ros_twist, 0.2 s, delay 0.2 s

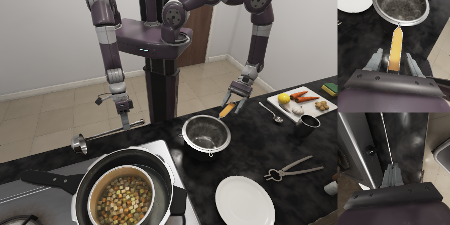R 424 122 89, 37 33 -87, -59 -64 -49, 3. L 136 513 113, 69 -19 -70, -29 -96 -2, 60. Camera 800 505 672, -65 -30 -70, -43 90 0

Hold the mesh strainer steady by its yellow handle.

right_twist: {linear: {x: 0.000, y: 0.000, z: 0.000}, angular: {x: 0.00, y: 0.00, z: 0.00}}
right_gripper: {position: 0.000}
left_twist: {linear: {x: 0.000, y: 0.000, z: 0.000}, angular: {x: 0.00, y: 0.00, z: 0.00}}
left_gripper: {position: 0.060}
